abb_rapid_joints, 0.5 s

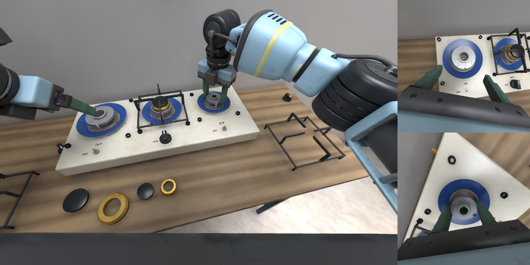R joints 119 8 -82 59 -93 97 83, 618 -53 85, -2 1 -100, -54 -84 0, 54. L joints 125 75 -76 132 -100 85 52, 467 319 172, 50 -4 -87, -9 -100 -1, 96. Torso joints 375. Base. Head 0 52. Camera 200 0 420, 62 0 -79, 0 -100 0
T_ROB_R: MoveAbsJ [119.0,8.4,-81.8,59.1,-93.4,97.0,83.0], vmax, fine, tool0;
T_ROB_R: g_MoveTo 54.2;
T_ROB_L: MoveAbsJ [124.8,74.8,-76.0,131.7,-99.9,85.2,51.6], vmax, fine, tool0;
T_ROB_L: g_MoveTo 96.2;
Set_torso [375.2];
Set_base [0.0,0.0,0.0];
Set_head [0.1,52.0];

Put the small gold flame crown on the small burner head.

T_ROB_R: MoveAbsJ [118.9,8.5,-81.9,59.2,-93.5,96.8,83.1], vmax, fine, tool0;
T_ROB_R: g_MoveTo 68.2;
Set_head [0.3,52.0];
